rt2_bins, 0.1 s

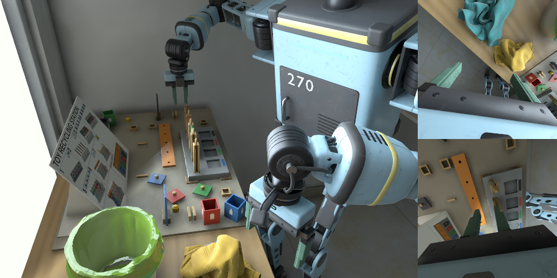R 225 -504 205, 0 1 -100, -86 52 1, 30. L 535 227 268, 0 0 -100, 0 -100 0, 110. Base. Camera 908 465 771, -55 -64 -54, -76 65 1

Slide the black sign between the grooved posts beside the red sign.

0 125 109 125 128 128 128 185 128 128 128 128 128 128 0 128 128 128
